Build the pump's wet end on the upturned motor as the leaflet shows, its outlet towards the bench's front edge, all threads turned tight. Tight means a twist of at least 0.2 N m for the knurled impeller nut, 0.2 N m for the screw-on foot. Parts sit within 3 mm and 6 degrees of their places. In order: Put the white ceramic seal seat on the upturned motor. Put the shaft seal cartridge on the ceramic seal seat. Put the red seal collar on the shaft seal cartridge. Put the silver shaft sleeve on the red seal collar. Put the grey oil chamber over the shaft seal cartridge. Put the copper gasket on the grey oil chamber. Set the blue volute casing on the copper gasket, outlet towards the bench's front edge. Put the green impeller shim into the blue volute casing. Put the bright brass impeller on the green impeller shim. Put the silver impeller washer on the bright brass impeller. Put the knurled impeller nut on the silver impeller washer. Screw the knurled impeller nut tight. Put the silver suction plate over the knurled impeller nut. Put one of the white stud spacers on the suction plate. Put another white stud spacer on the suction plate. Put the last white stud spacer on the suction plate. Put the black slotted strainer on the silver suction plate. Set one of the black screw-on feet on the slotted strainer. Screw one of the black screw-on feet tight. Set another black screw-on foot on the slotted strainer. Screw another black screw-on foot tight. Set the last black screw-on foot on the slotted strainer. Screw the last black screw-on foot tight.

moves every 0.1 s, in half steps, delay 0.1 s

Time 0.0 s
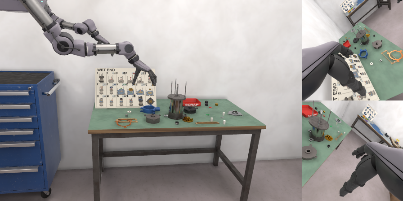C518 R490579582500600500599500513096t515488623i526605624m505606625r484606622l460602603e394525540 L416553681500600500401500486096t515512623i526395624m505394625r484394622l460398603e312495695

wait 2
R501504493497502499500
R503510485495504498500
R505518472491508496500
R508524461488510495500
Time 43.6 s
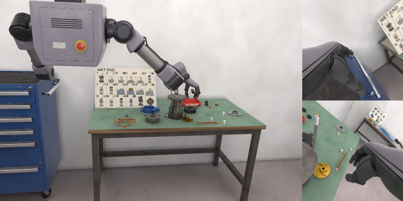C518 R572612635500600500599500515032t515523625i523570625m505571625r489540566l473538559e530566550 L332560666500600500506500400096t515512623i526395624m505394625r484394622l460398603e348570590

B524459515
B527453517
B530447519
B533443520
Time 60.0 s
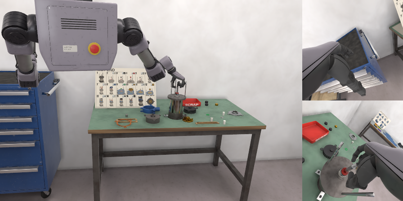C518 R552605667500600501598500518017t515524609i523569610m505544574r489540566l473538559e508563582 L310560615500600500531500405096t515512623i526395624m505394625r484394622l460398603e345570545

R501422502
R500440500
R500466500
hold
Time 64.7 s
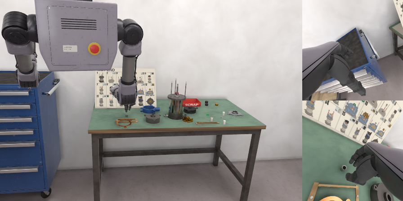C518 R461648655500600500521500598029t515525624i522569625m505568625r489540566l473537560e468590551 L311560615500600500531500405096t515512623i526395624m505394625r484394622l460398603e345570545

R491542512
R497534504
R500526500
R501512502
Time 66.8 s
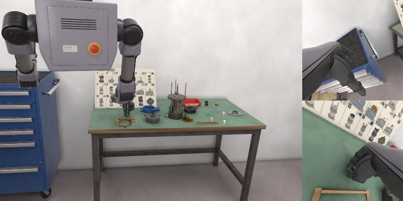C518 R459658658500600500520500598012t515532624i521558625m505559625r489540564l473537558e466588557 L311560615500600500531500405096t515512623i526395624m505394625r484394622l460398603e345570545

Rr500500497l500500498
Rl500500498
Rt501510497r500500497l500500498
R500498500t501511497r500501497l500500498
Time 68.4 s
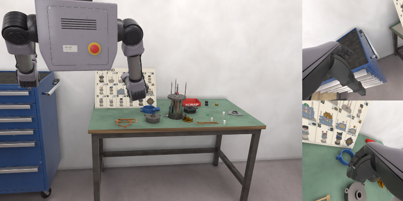C518 R489621664499600500554500584011t515532624i521557625m505558625r488543556l472540551e484585562 L310560615500600500531500405096t515512623i526395624m505394625r484394622l460398603e345570545

R585414518499534498500
R582416517499534498500
R582416517499536498500
R585416518500536500500
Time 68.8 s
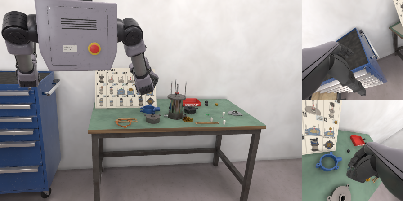C518 R504605667499600500570500571011t515532624i521557625m505558625r488543556l472540551e491580569 L310560615500600500531500405096t515512623i526395624m505394625r484394622l460398603e345570545

R588418516500536500500
R591424512499536498500
R596430509499536498500
R600440504499536498500
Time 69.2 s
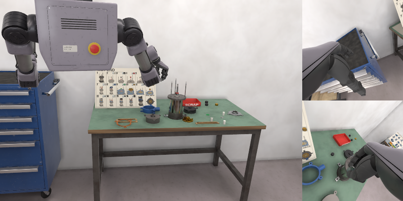C518 R522589670500600501586500551011t515532624i521557625m505558625r488543556l472540551e500570578 L311560615500600500531500405096t515512623i526395624m505394625r484394622l460398603e345570545

R607460496500532500500
R609480491500526500500
R594500488499518498500
R570512487499512498500
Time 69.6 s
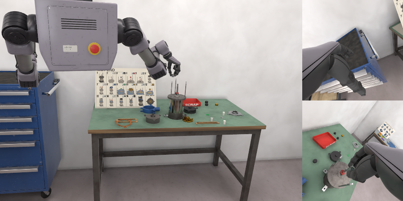C518 R544582669499600500595501531011t515532624i521557625m505558625r488543556l472540551e509560583 L311560615500600500531500405096t515512623i526395624m505394625r484394622l460398603e345570545

R539514492t502514495i500494498
hold
hold
hold
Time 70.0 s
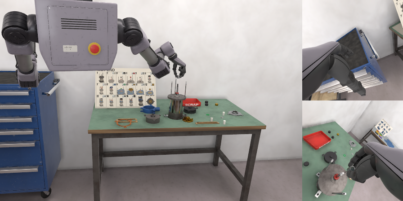C518 R551584668500600500596500528011t515532624i521558625m505559625r488543556l472540551e513558583 L311560615500600500531500405096t515512623i526395624m505394625r484394622l460398603e345570545

hold
R501522502
R502542504
R501550502
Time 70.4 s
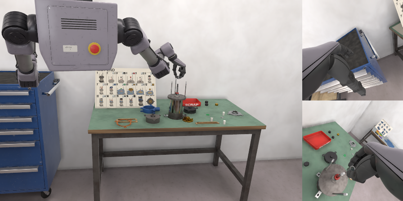C518 R551587668500600500596500528011t515532624i521558625m505559625r488543556l472540551e513558583 L311560615500600500531500405096t515512623i526395624m505394625r484394622l460398603e345570545

R500544500
R500532500
R500522500
R500520500
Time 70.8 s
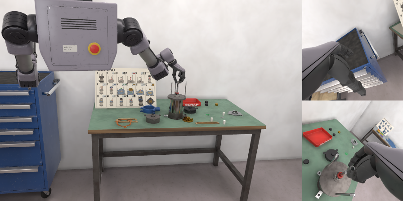C518 R551595668500600500596500528011t515532624i521558625m505559625r488543556l472540551e511560582 L311560615500600500531500405096t515512623i526395624m505394625r484394622l460398603e345570545

R500526500
R500536500
R500542500
R500548500
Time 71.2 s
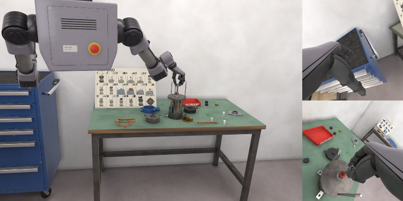C518 R552601668500600500596500528011t515532624i521558625m505559625r488543556l472540551e510562581 L311560615500600500531500405096t515512623i526395624m505394625r484394622l460398603e345570545

R500552500
R500542500502500499500
R500528500
hold
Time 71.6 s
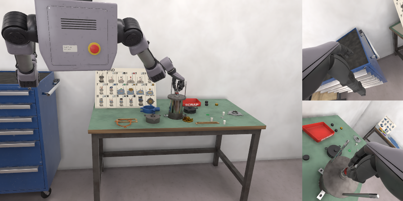C518 R551610668500600500596500528011t516532624i521558625m505558625r488543556l472540551e508563581 L310560615500600500531500405096t515512623i526395624m505394625r484394622l460398603e345570545

R500504500
hold
hold
Rt500510497i500495498m500495497
Rt500503499i500498499m500498499
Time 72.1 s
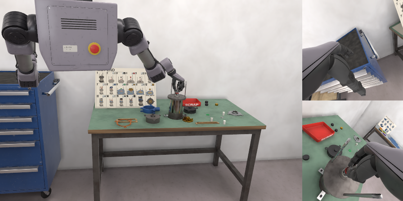C518 R551611668500600501596500528011t516532624i521558625m505558625r488543556l472540551e508564581 L311560615500600500531500405096t515512623i526395624m505394625r484394622l460398603e345570545

Rt500499500i500501500m500501500
hold
Ri500501500m500501500
Rt500499500i500501500m500501500
Rt500497500i500503500m500503500
Rt500494500i501508500m500508500r500499503l500499502
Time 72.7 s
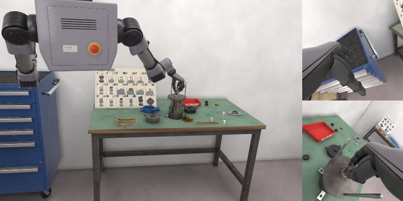C518 R551611668500600500596500528015t515530624i522559625m505560625r488543556l472540551e508564581 L311560615500600500531500405096t515512623i526395624m505394625r484394622l460398603e345570545

Rt500495500m500506500r500499505l500499504
Rt500498500r500499505l500499504
R500496500t500501500r500499506l500499505
R500484500t500502500r500499505l500499504
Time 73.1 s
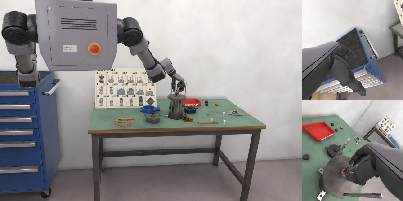C518 R551611668500600500596500528027t515525624i522567625m505567625r488542560l473539554e508564581 L311560615500600500531500405096t515512623i526395624m505394625r484394622l460398603e345570545

R501468502r500499504l500499504
R501448502
R500432500r500499501
R500418500
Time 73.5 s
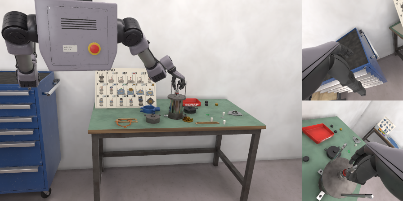C518 R551603669500600501596500528026t515526624i522567625m505567625r489540565l473538559e510562581 L311560615500600500531500405096t515512623i526395624m505394625r484394622l460398603e345570545

R500416500r500500501
R500426500
R500444500
R500472500
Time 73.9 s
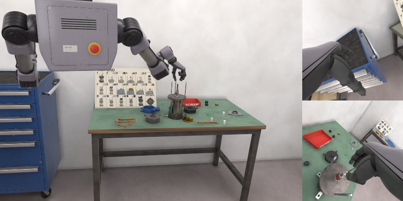C518 R551589668500600501596499528026t515526624i522567625m505567625r489540566l473538559e513559582 L311560615500600500531500405096t515512623i526395624m505394625r484394622l460398603e345570545

hold
hold
hold
R474488485500490500500t500496500i500504500m500504500
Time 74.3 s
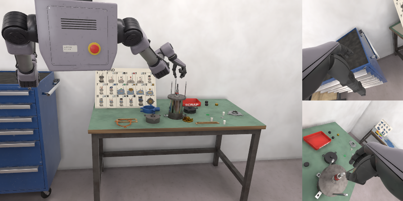C518 R551585668500600501596500528026t515526624i522567625m505567625r489540566l473538559e513558583 L310560615500600500531500405096t515512623i526395624m505394625r484394622l460398603e345570545

R446478468500478500500t500492500i501507500m500508500
R419484448500470500500t500491500i501509500m500509500
R409502438498466501500
R408528436498462501500m500503500
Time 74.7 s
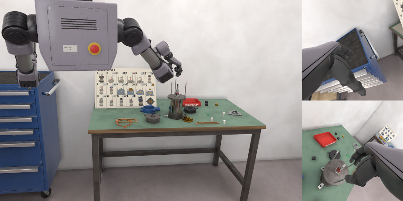C518 R540582661501600501591499542041t515519624i523575625m505575625r489540566l473538559e518563575 L311560615500600500531500405096t515512623i526395624m505394625r484394622l460398603e345570545

R418552438499460503500
R431576444497460504500
R442590452497460504500
R451600461499460503500
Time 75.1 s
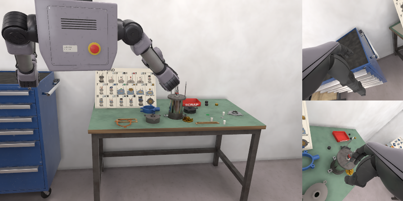C518 R524594649501600500576499565045t515517624i523577625m505577625r489540566l473538559e524570558 L311560615500600500531500405096t515512623i526395624m505394625r484394622l460398603e345570545

R459604463501460502500
R464608467501460502500
R470610473501460502500
R472614479501460502500
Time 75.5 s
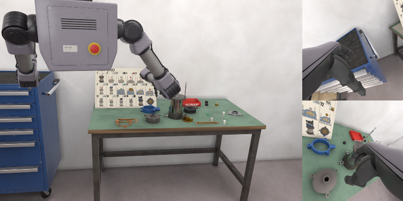C518 R516615642500600500554500584045t515517624i523577625m505577625r489540566l473538559e524576543 L311560615500600500531500405096t515512623i526395624m505394625r484394622l460398603e345570545

R476612481500462500500
R481600485500466500500
R488576491501472502500
R495544496501484502500
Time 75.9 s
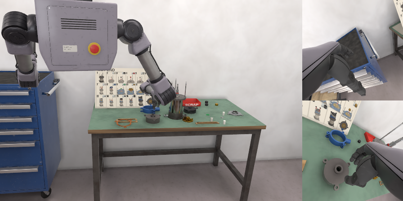C518 R511636639500600500531500595045t515517624i523577625m505577625r489540566l473538559e518582535 L310560615500600500531500405096t515512623i526395624m505394625r484394622l460398603e345570545

hold
hold
hold
R490518515
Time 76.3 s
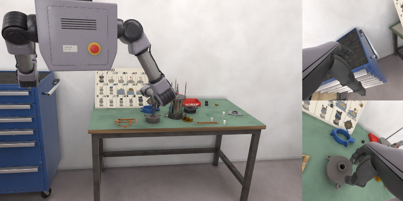C518 R511639638500600500527500596045t515517624i523577625m505577625r489540566l473538559e517582534 L311560615500600500531500405096t515512623i526395624m505394625r484394622l460398603e345570545

R480536527
R479544528
R488540516
R498534505
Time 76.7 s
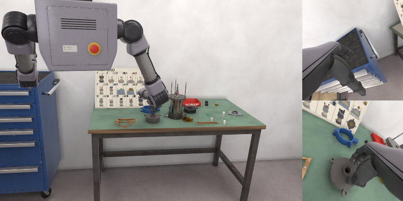C518 R508646643499600500527500596045t515517624i523577625m505577625r489540566l473538559e510586538 L310560615500600500531500405096t515512623i526395624m505394625r484394622l460398603e345570545

R500526500
R498514501
R498506501
R500502500
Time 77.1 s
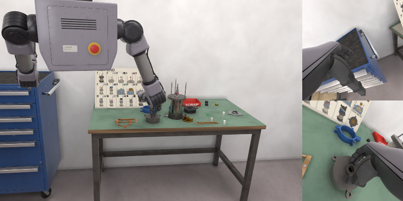C518 R508651643500600500527500596045t515517624i523577625m505576625r489540566l473538559e506587539 L311560615500600500531500405096t515512623i526395624m505394625r484394622l460398603e345570545

hold
Rt500502500i500498500m500499500
Rt500505500i500495500m500495500
hold
Ri500495500m500495500
Rt500504500i500495500m500495500
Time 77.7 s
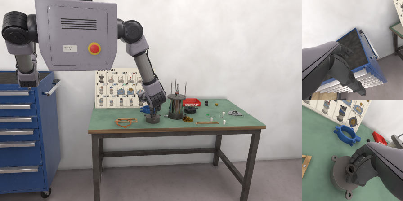C518 R508651643500600500527500596036t515521624i523573625m505572625r489540566l473538559e506587539 L311560615500600500531500405096t515512623i526395624m505394625r484394622l460398603e345570545

Ri500495500
Ri500495500m500495500
Rt500498500i500495500m500495500
Ri500495500m500501500
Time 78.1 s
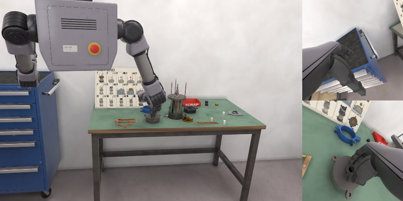C518 R508650643500600500527500596031t515522624i522568625m505567625r489540566l473538559e506587539 L311560615500600500531500405096t515512623i526395624m505394625r484394622l460398603e345570545

Ri499494500m500501500
Rt500506499i500497499m500497499
Rt501517497i499493498m500491498r500500498l500500498
Rt502527493i499488495m500487495r500500497
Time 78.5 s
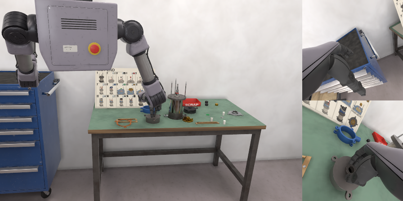C518 R508650643500600500527500596029t515522624i522566626m505566625r489540566l473538559e506587539 L311560615500600500531500405096t515512623i526395624m505394625r484394622l460398603e345570545

Rt503528492i499485495m500486495l500500497
Rt503528491i499484495m500485494r500500497
Ri499485495r500500497l500500498
Rl500500498
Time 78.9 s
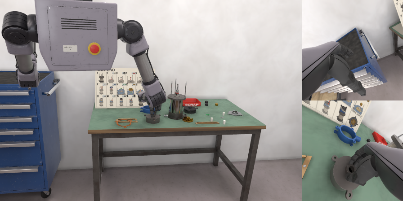C518 R508651643500600500527500596026t515524624i522565625m505565625r489540562l473538556e506587539 L311560615500600500531500405096t515512623i526395624m505394625r484394622l460398603e345570545

Rr500500497l500500498
hold
R501500497r500501497l500501498
R501492497
R500480500
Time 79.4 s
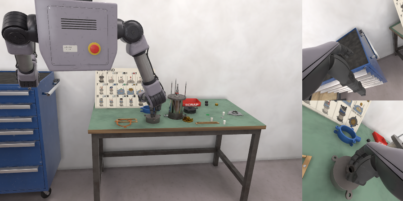C518 R508651643500600500527500596026t515524624i522565625m505565625r488541559l473538554e506587539 L310560615500600500531500405096t515512623i526395624m505394625r484394622l460398603e345570545

R499460503r500501498l500501498
R501442506500504500500
R500418512500510500500
R498400517500516500500
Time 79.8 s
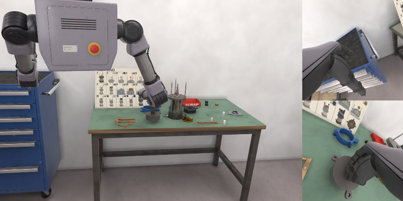C518 R508642643500600500529500596026t515524624i522565625m505565625r488542556l472540551e511585539 L311560615500600500531500405096t515512623i526395624m505394625r484394622l460398603e345570545

R496392525500520500500
R497388531500524500500
R500390537500526500500
R502388538500528500500
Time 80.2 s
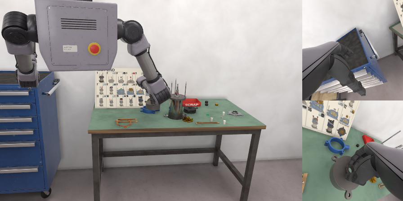C518 R507624647499600500541500591026t515524624i522565625m505565625r488542556l472540551e512583544 L311560615500600500531500405096t515512623i526395624m505394625r484394622l460398603e345570545

R505392538499530498500
R508390539499530498500
R515392540500532500500
R523392538500534500500
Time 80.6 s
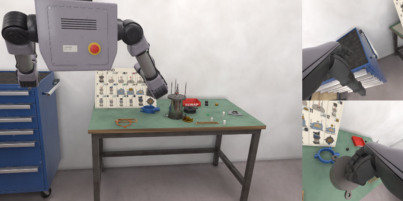C518 R508602654500600500558500581026t515524624i522565625m505565625r488542556l472540551e509580557 L310560615500600500531500405096t515512623i526395624m505394625r484394622l460398603e345570545

R533400535500534500500
R542404532499534498500
R561414528499536498500
R577426524500538500500
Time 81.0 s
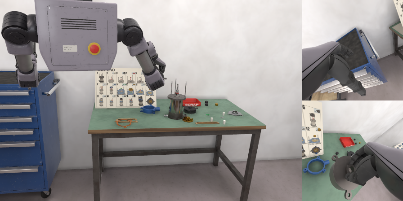C518 R514581661500600501576500565026t515524624i522565625m505565625r488542556l472540551e505572573 L310560615500600500531500405096t515512623i526395624m505394625r484394622l460398603e345570545

R595448519500536500500
R602474515499532498500
R605500513499530498500
R605518513500526500500
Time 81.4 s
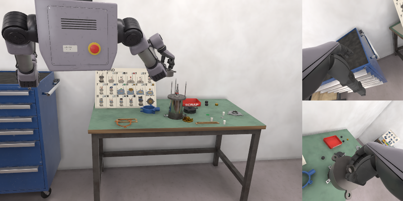C518 R532571666499600500590500544026t515524624i522565625m505565625r488542556l472540551e510561582 L311560615500600500531500405096t515512623i526395624m505394625r484394622l460398603e345570545

R586528512502520499500
R564528508501516497500
R532518505501508497500
hold
